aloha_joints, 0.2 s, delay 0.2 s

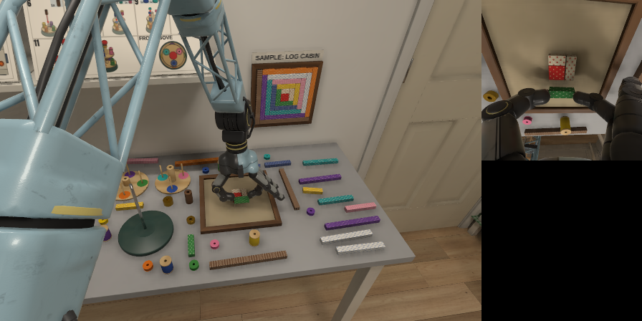R joints -7 51 -8 105 1 31 69, 675 -21 43, -11 -10 -99, 38 -92 6, 39, tips 0 -32 158, 30 114 166, 0 30 161, -30 119 162. Torso joints 541. Camera 92 -165 679, 75 19 -63, 25 -97 1
[-0.122, 0.883, -0.142, 1.831, 0.015, 0.542, 1.201, 0.25, 0.000, -0.032, 0.158, 0.030, 0.114, 0.166, 0.000, 0.030, 0.161, -0.030, 0.119, 0.162, 0.541]

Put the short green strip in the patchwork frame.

[-0.121, 0.903, -0.139, 1.807, 0.013, 0.571, 1.194, 0.16, 0.000, -0.030, 0.157, 0.030, 0.118, 0.162, 0.000, 0.027, 0.159, -0.030, 0.120, 0.162, 0.541]
